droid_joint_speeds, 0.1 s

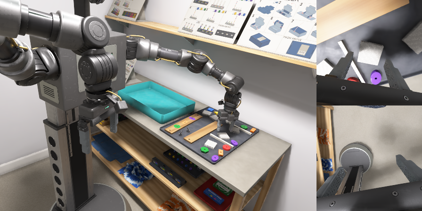R joints 135 38 -120 128 -69 27 169, 420 -260 350, 0 0 -100, 13 -99 0, 110. L joints 83 44 -113 45 -66 15 48, 578 555 59, 0 0 -100, 74 67 0, 67. Torso joints 790. Base. Camera 829 -631 733, -47 77 -44, 83 56 9

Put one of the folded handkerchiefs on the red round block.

[0.00, 0.00, 0.00, 0.00, 0.00, 0.00, 0.00, 0.00, -0.19, -0.17, -0.05, -0.35, 0.14, 0.14, -0.09, 0.39, 0.000, 0.000, 0.000, 0.00]
